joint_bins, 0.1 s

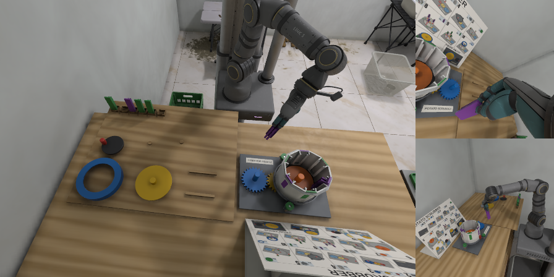R joints -48 1 -15 93 -38 84 73, 423 110 1088, -10 -13 -99, 77 -64 1, 0, tips 12 33 105, 20 45 105, 5 46 105. Torso joints 479. Base. Camera 830 -87 1621, -53 -4 -85, -8 100 0

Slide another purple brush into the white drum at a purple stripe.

127 133 130 120 130 123 116 0 128 128 128 128 128 128 128 128 128 128 128 128 128
